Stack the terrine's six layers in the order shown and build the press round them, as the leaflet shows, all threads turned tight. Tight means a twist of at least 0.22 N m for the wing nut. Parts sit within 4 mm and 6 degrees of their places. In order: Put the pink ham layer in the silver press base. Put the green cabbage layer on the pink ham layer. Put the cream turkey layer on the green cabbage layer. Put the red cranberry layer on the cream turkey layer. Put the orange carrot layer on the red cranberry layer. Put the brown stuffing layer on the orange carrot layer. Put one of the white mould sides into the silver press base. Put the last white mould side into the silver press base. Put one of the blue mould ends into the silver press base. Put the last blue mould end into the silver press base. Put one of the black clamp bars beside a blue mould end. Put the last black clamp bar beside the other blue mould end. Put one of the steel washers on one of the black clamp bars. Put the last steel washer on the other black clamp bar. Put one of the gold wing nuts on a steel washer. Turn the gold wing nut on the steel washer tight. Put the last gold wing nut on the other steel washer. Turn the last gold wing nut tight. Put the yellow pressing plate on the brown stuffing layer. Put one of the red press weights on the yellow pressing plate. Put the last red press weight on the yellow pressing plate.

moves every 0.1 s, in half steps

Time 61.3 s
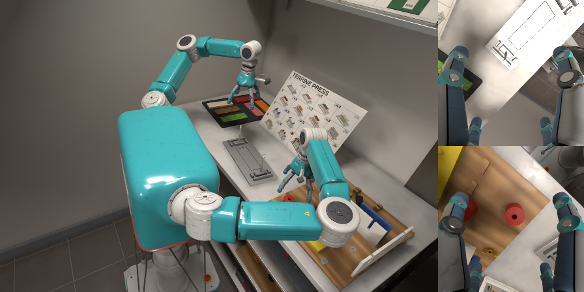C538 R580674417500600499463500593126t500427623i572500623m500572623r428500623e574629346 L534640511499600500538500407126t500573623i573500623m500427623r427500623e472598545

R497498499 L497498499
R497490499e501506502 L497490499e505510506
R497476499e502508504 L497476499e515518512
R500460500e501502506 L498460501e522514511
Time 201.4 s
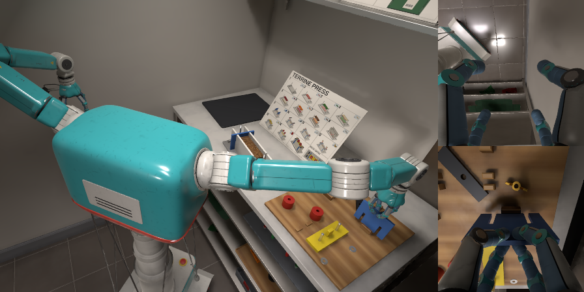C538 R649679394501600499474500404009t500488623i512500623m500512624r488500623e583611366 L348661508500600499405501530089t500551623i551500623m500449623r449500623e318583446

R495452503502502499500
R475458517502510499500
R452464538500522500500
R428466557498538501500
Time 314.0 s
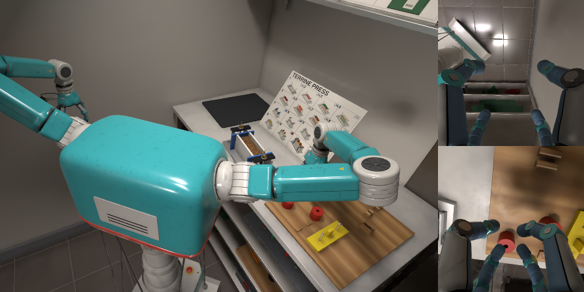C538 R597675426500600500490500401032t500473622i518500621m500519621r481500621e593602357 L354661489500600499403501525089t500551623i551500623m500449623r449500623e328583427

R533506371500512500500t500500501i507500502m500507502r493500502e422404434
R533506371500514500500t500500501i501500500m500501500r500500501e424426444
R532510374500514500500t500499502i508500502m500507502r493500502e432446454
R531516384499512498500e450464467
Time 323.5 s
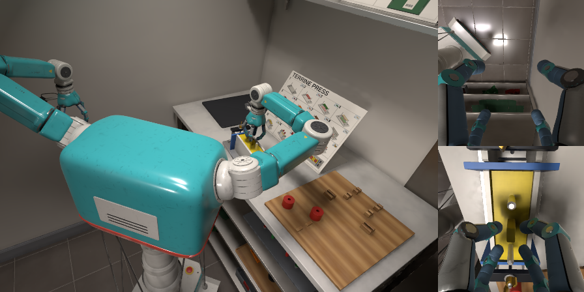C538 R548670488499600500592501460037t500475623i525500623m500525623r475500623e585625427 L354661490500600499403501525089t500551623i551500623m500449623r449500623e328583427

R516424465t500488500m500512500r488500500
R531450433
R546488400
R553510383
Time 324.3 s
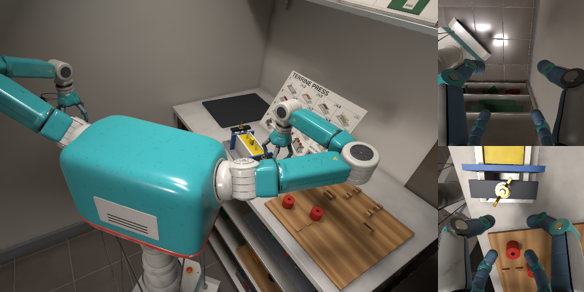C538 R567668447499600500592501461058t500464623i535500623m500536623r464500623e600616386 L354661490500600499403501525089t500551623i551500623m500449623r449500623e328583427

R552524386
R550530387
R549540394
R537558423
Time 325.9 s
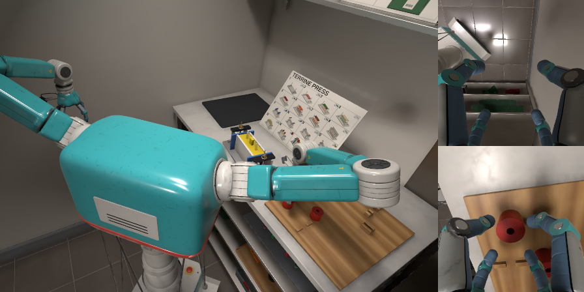C538 R579689420500600499592500461058t500464623i535500623m500536623r464500623e594604357 L354661489500600499403501525089t500551623i551500623m500449623r449500623e328583427

R500498500
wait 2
R499510498502500499500
R499520498
R499522498
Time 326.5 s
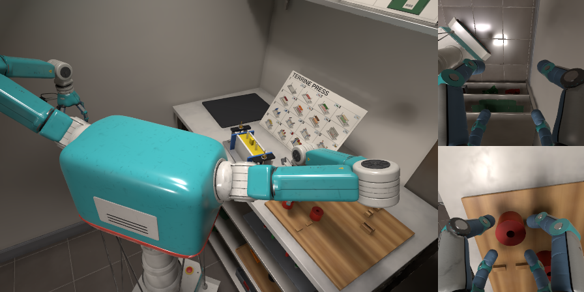C538 R579692420500600500592500461058t500464623i535500623m500536623r464500623e595605357 L354661489500600499403501525089t500551623i551500623m500449623r449500623e328583427

R500522500
R500520500
R500516500t500505500i496500500m500496500r504500500
R500508500i495500500m500495500r505500500
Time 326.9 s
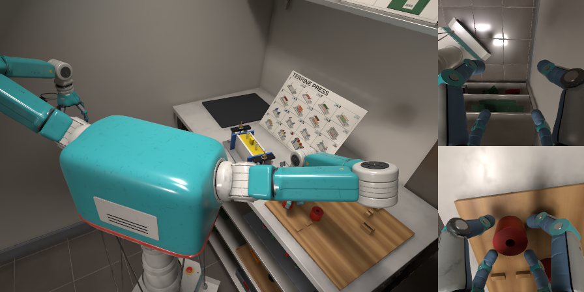C538 R579696420500600500592500461057t500465623i535500623m500535623r465500623e596608359 L354661489500600499403501525089t500551623i551500623m500449623r449500623e328583427

R499502498t500505500i495500500m500495500r505500500
Rt500505500i495500500m500495500r505500500
Rt500505500i495500500m500495500r505500500
Rt500505500i495500500m500495500r505500500
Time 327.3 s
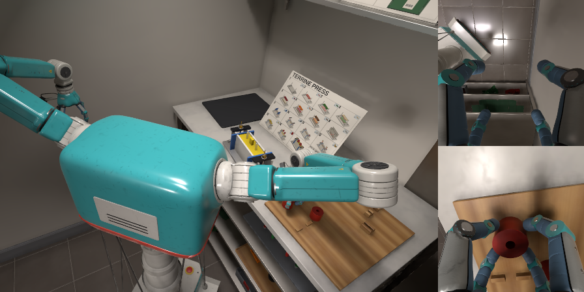C538 R579697420500600500592500461045t500471623i530500623m500530623r470500623e596608359 L354661489500600499403501525089t500551623i551500623m500449623r449500623e328583427

Rt500505500i495500500m500495500r505500500
Rt500505500i495500500m500495500r505500500
Rt500500499i495500500m500499500r500500499
Rt500506497i493500497m500492497r508500497
Rt500511496i485500494m500484494r515500494
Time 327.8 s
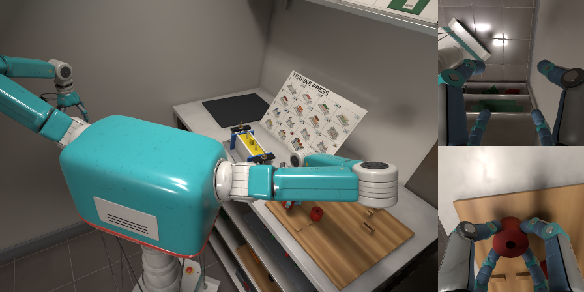C538 R579697420500600500592500461039t500474623i525500624m500527624r473500623e596608359 L354661489500600499403501525089t500551623i551500623m500449623r449500623e328583427

Rt500511496m500485494r516500494
R500494500
R500480500
R500462500t500511496i486500494m500485494r515500494
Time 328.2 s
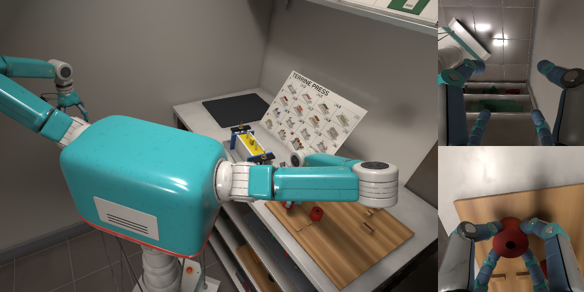C538 R579697419500600500592500461036t500476623i524500623m500525623r474500623e596607359 L354661489500600499403501525089t500551623i551500623m500449623r449500623e328583427

R500440500502500499500t500512495i484500493m500483493r517500493
R497422504t500514494i482500491m500481491r519500492
R488410524i481500491m500480491r520500491
R475408553
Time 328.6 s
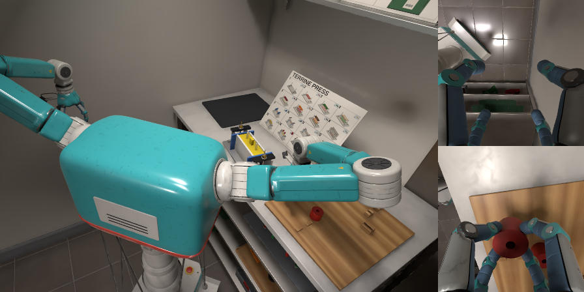C538 R578681422500600501592500461035t500476623i524500623m500525623r475500623e593602356 L354661489500600499403501525089t500551623i551500623m500449623r449500623e328583427

R465422581
R456438599e539554608
R452448608500502500500e530552633
R451452610e513544641
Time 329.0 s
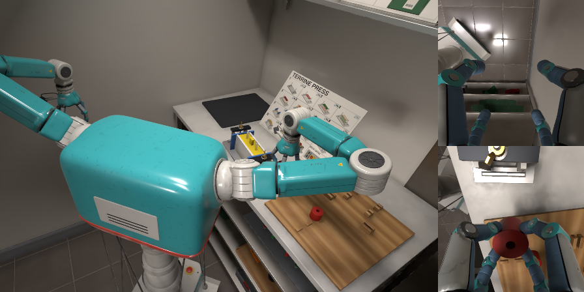C538 R569667442500600501592500461035t500476623i524500623m500525623r475500623e600612376 L354661490500600499403501525089t500551623i551500623m500449623r449500623e328583427

R450456609e496532639
R449454607
R449454607
R449454607
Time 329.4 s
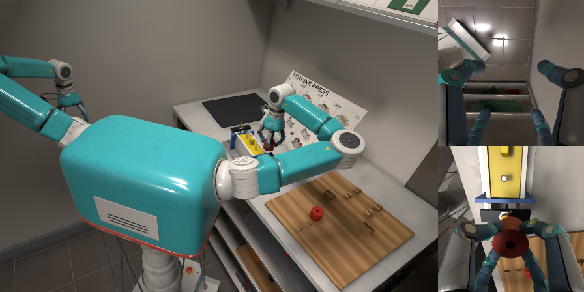C538 R559659466500600500592500460035t500476623i524500623m500525623r475500623e596617405 L354661490500600499403501525089t500551623i551500623m500449623r449500623e328583427

R449454607499500498500
R449458607e435470605
R450470609502502499500e430468592
R452490600e431486580
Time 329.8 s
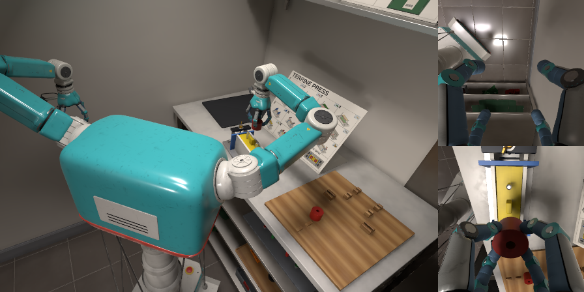C538 R548651489501600500591499460035t500476623i524500623m500525623r475500623e583613429 L354661490500600499403501525089t500551623i551500623m500449623r449500623e328583427

R468530566
R486560530
R499562507
R502542499
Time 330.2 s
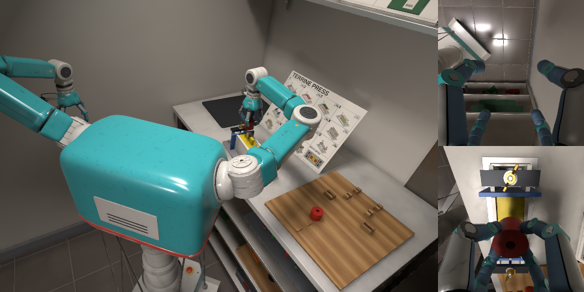C538 R544661499501600500591499459035t500476623i524500623m500525623r475500623e577618436 L354661490500600499403501525089t500551623i551500623m500449623r449500623e328583427

R498518496
hold
Rm499480491
Rm499480491
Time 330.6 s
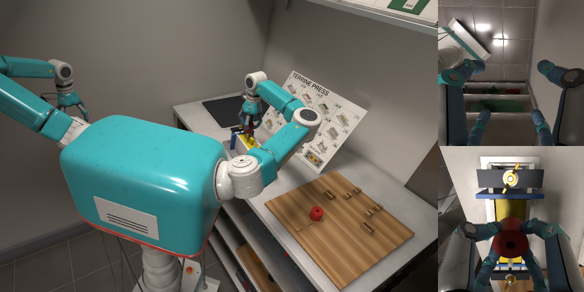C538 R544664499501600500591499459035t500476623i524500623m500525623r475500623e577619436 L354661490500600499403501525089t500551623i551500623m500449623r449500623e328583427

Rm499480491
Rm499480491
Rm499480491
Rm498480491
Rm498480491
Rm498480491
Rm498480491
Rm498480491
R499496498499500503500m498480491
R499500498498500505500m498480491
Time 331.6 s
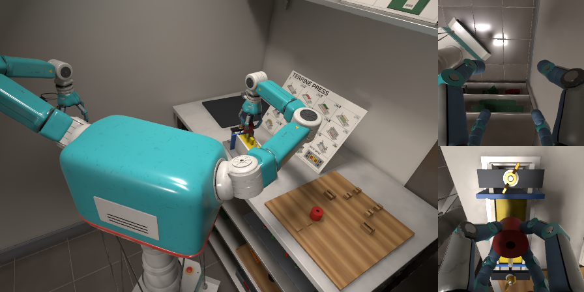C538 R543664499499600500591500459035t500476623i524500623m500525623r475500623e577619436 L354661490500600499403501525089t500551623i551500623m500449623r449500623e328583427

R499504498500500504500m498480491
R499506498m498480491
R499504498i482499491m498480491
R499506498i482499491m498480491
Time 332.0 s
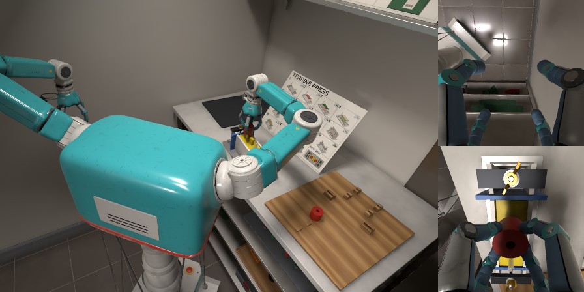C538 R543667499498600500591502459035t500476623i524500623m500525623r475500623e578621435 L354661490500600499403501525089t500551623i551500623m500449623r449500623e328583427

R499506498i482499491m498480491
R499506498i482499492m498480491r520499492
R499504498i482499492m498480491r520499492
R499506498i482499492m498480491r520499492
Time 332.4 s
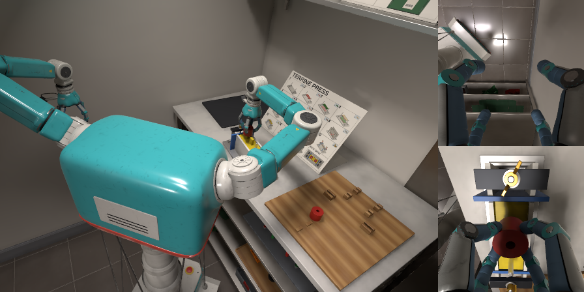C538 R543669499498600500591502459035t500476623i524500623m500525623r475500623e578622435 L354661490500600499403501525089t500551623i551500623m500449623r449500623e328583427

R499506498i482499492m498480491r520499491
R499506498i482499492m498480491r520499491
R499506498i482499492m498480491r520499491
R499506498i482499492m498480491r520499491
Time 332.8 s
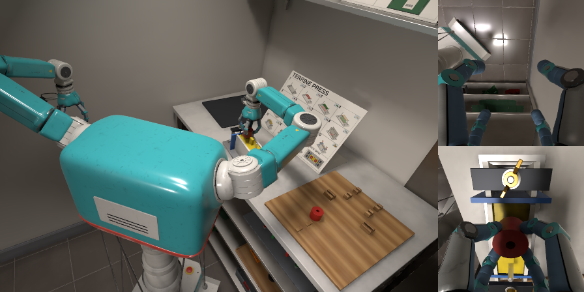C538 R544672499498600500591502459035t500476623i524500623m500525623r475500623e578623435 L354661490500600499403501525089t500551623i551500623m500449623r449500623e328583427

R499506498i482499492m498480491r520499491
R499504498i482499492m497480491r520499491
R499504498i482499492m497480491r520499491
R499506498i482499492m497480491r520499491
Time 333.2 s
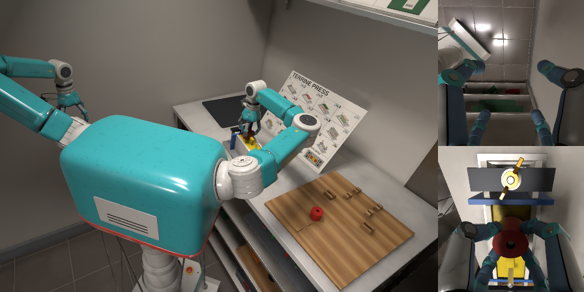C538 R543674499498600500591502459035t500476623i524500623m500525623r475500623e578624435 L354661490500600499403501525089t500551623i551500623m500449623r449500623e328583427

R499506498i482499492m497480491r520499491
R499506498i482499492m497480491r520499491
R499502498i482499492m497480491r520499491
R499498498i482499492m497480491r520499491
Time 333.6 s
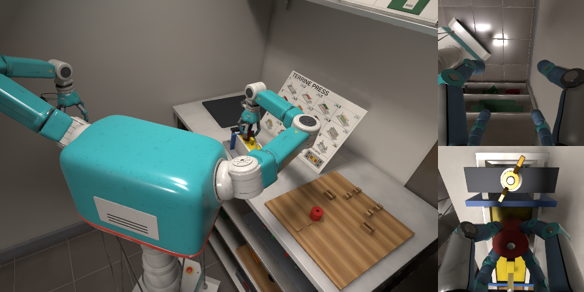C538 R543676499498600500591502459035t500476623i524500623m500525623r475500623e578625435 L354661490500600499403501525089t500551623i551500623m500449623r449500623e328583427

Ri482499492m497480491r520499491
Ri482499492m497480491r520499491
Ri482499492m497481491r520499491
R501500497t500507497i490499496m498490496r510499496
Rt500501500i499500500m500500501r501500500
R499498498t500498500i501500500m500501500r499500500
Rt500497500i502500500m500502500r497500500
Rt500496500i503500500m500503500r497500500
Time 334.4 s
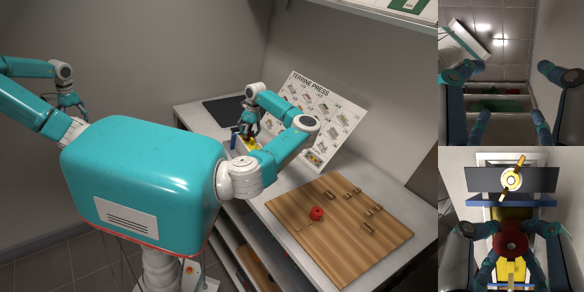C538 R543676499498600500591502459040t500473623i526500623m500527623r472500623e578625435 L354661490500600499403501525089t500551623i551500623m500449623r449500623e328583427

Rt500494500i507500500m500507500r494500500
Rm500506500
Rm500504500r497500500
hold
hold
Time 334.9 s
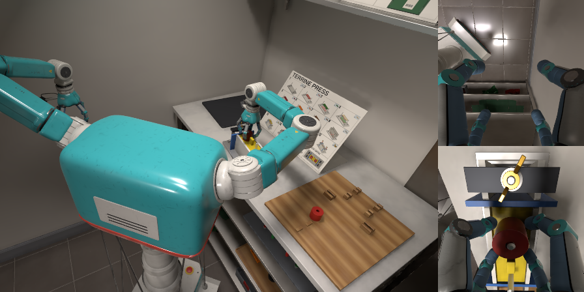C538 R543676499498600500591502459052t500468623i532500623m500533623r467500623e578625435 L354661490500600499403501525089t500551623i551500623m500449623r449500623e328583427

R502486499
R502466499
R504442491t500497500i503500500m500503500r497500500
R514428475
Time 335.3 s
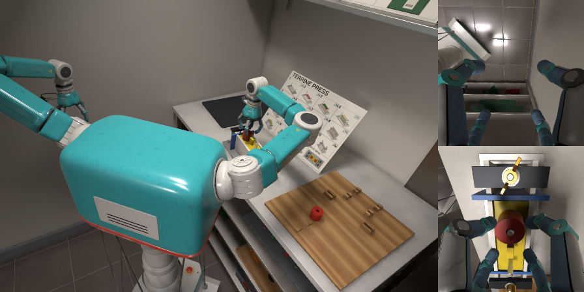C538 R544668498498600500591502459054t500466623i534500623m500534623r466500623e579622435 L354661490500600499403501525089t500551623i551500623m500449623r449500623e328583427

R532440448
R554472416
R570502395
R572516390
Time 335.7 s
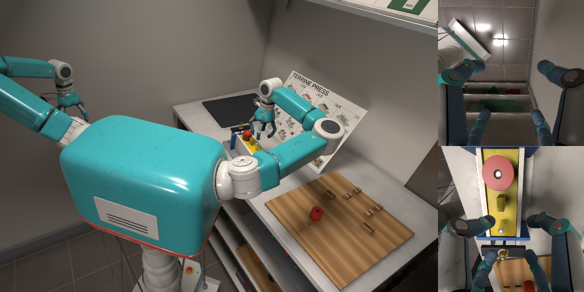C538 R556663479498600500591502459057t500465623i535500623m500536623r465500623e590619420 L354661490500600499403501525089t500551623i551500623m500449623r449500623e328583427

R570520390499498498500
R568518391
R570518390
R570520390
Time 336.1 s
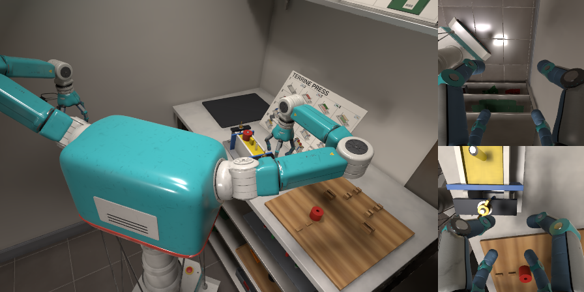C538 R570667459499600500592501460057t500465623i535500623m500536623r465500623e600617393 L354661490500600499403501525089t500551623i551500623m500449623r449500623e328583427

R570520390
R569520393
R571518392
R571518392499498498500
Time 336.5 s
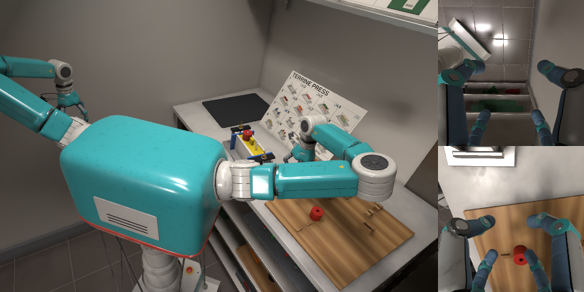C538 R585672435499600500592501460057t500465623i535500623m500536623r465500623e597608365 L354661489500600499403501525089t500551623i551500623m500449623r449500623e328583427

R571520392
R569524393e449452418
R563534403
R549550424
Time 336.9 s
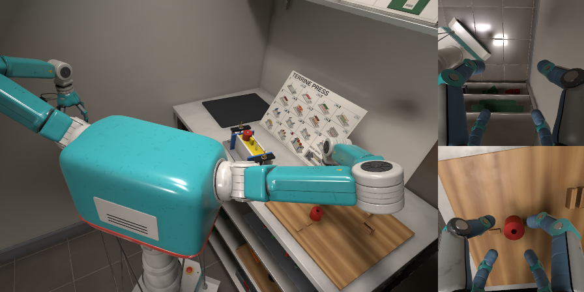C538 R601680410500600500592500461057t500465623i535500623m500536623r465500623e587597347 L354661489500600499403501525089t500551623i551500623m500449623r449500623e328583427

R533556450
R514550479
R503534496
R498514501
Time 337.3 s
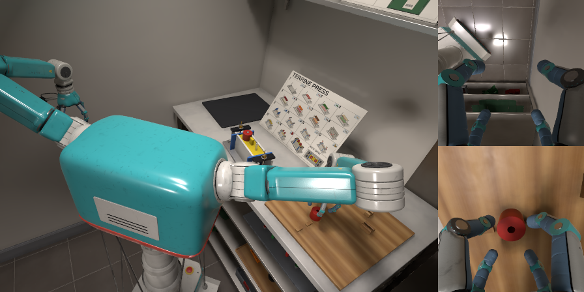C538 R604689406500600500592500461057t500465623i535500623m500536623r465500623e587597347 L354661490500600499403501525089t500551623i551500623m500449623r449500623e328583427

hold
R500498500
R500498500
hold
hold
R500498500
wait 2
